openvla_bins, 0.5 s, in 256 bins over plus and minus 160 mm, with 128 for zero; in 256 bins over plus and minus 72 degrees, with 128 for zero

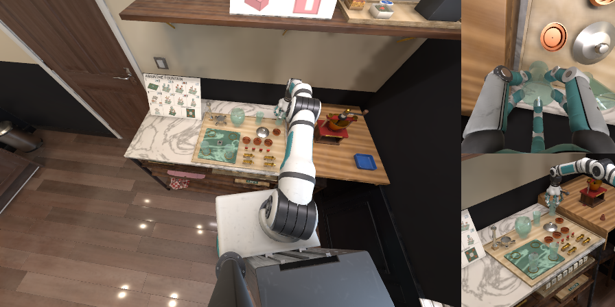R 365 -276 1099, 2 44 90, -69 -65 33, 49, tips 0 -32 146, 30 -10 146, 19 26 146, -19 26 146, -31 -10 146. Base. Camera 1792, 0 -50 -86

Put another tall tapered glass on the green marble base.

49 139 93 127 130 131 55 128 128 128 128 128 128 128 128 128 128 128 128 128 128 128 128 128 128
